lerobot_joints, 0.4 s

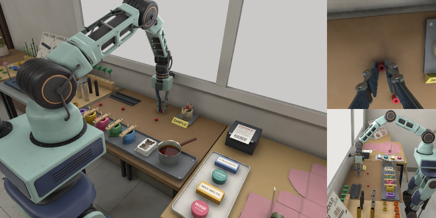R joints 7 62 19 78 -25 45 10, 616 47 24, 0 -1 -100, 18 -98 1, 16. Torso joints 420. Base. Camera -229 -519 634, 72 47 -52, 56 -83 3
{"j1.pos": 6.8, "j2.pos": 62.4, "j3.pos": 19.0, "j4.pos": 77.5, "j5.pos": -25.3, "j6.pos": 44.5, "j7.pos": 10.5, "grip.pos": 12, "t1.pos": 420.4, "forward.pos": 0.0, "left.pos": 0.0, "turn_left.pos": 0.0}

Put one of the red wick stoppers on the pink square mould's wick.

{"j1.pos": 6.3, "j2.pos": 54.8, "j3.pos": 19.4, "j4.pos": 86.3, "j5.pos": -24.3, "j6.pos": 43.3, "j7.pos": 13.0, "grip.pos": 7, "t1.pos": 420.5, "forward.pos": 0.0, "left.pos": -0.1, "turn_left.pos": 0.0}
